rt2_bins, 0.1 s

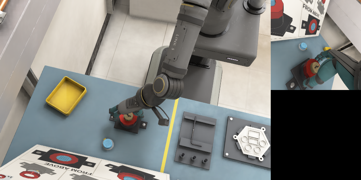R 513 -201 46, 0 1 -100, 27 -96 -1, 68, tips 13 -1 104, 17 79 105, 4 80 106. Base. Camera 815 -124 929, -41 -8 -91, -24 97 2

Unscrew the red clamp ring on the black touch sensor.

0 128 128 128 128 129 81 38 128 128 128 128 128 128 128 128 128 128 128 128
